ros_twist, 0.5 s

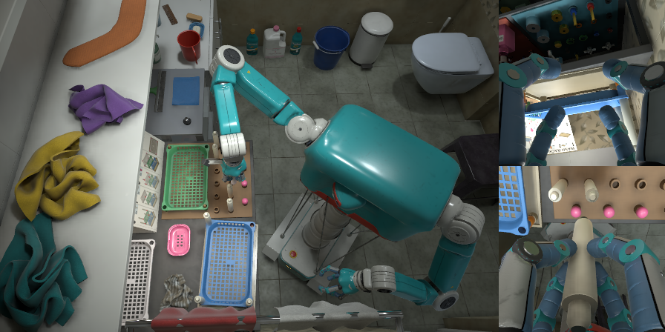R 268 -385 289, 1 -1 -100, -99 11 -1, 17, tips 0 -15 123, 15 0 123, 0 15 123, -15 0 122. L 353 79 125, 37 -53 -76, 46 82 -34, 50, tips 0 32 123, 32 0 123, 0 -32 123, -32 0 123. Base. Camera 601 -95 1316, -35 -24 -91, -59 81 1

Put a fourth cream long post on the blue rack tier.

right_twist: {linear: {x: 0.079, y: 0.181, z: -0.130}, angular: {x: 0.01, y: -0.01, z: 0.00}}
right_gripper: {position: 0.002}
right_thumb: {thumb_x: 0.000, thumb_y: 0.000, thumb_z: 0.000}
right_index: {index_x: 0.000, index_y: 0.000, index_z: 0.000}
right_middle: {middle_x: 0.000, middle_y: 0.000, middle_z: 0.000}
right_ring: {ring_x: 0.000, ring_y: 0.000, ring_z: 0.000}
left_twist: {linear: {x: 0.000, y: 0.000, z: 0.000}, angular: {x: 0.00, y: 0.00, z: 0.00}}
left_gripper: {position: 0.050}
left_thumb: {thumb_x: 0.000, thumb_y: 0.000, thumb_z: 0.000}
left_index: {index_x: 0.000, index_y: 0.000, index_z: 0.000}
left_middle: {middle_x: 0.000, middle_y: 0.000, middle_z: 0.000}
left_ring: {ring_x: 0.000, ring_y: 0.000, ring_z: 0.000}
cmd_vel: {linear: {x: 0.000, y: 0.000}, angular: {z: 0.000}}
